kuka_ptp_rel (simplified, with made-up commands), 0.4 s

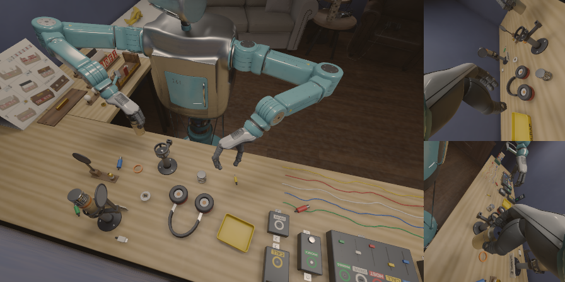R joints 125 58 -115 130 105 -43 -7, 384 -132 214, 0 0 -100, 28 96 0, 33, tips 16 21 124, 21 69 125, 4 70 125. L joints 100 80 -88 123 90 -42 -25, 487 268 232, 39 2 -92, -44 88 -17, 42, tips 15 -18 125, 21 -75 126, 4 -76 125. Torso joints 282. Base. Camera 834 302 823, -58 -15 -80, -26 97 0

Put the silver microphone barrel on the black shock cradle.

R: PTP_REL {A1 -10.13, A2 -15.52, A3 13.10, A4 -19.88, A5 23.89, A6 -17.50, A7 -42.80}
R: GRIP(18.9)
L: PTP_REL {A1 -0.51, A2 -0.12, A3 -0.38, A4 -0.17, A5 -0.38, A6 0.56, A7 -0.08}
SET_torso({t1 3.6})
